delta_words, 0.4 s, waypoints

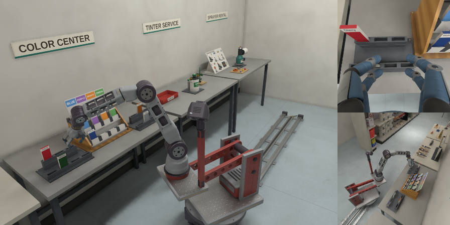R -617 741 1286, -42 85 34, 63 0 78, 55, tips 19 -35 146, 18 35 146, -18 35 147, -18 -35 147. Base. Camera 903, -2 41 91, 100 6 0

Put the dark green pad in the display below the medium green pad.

R left 38 down 34 near 86 tipaway 1 tipleft 1 open 1t500500500i500500500m500500500r500501499 B500500500
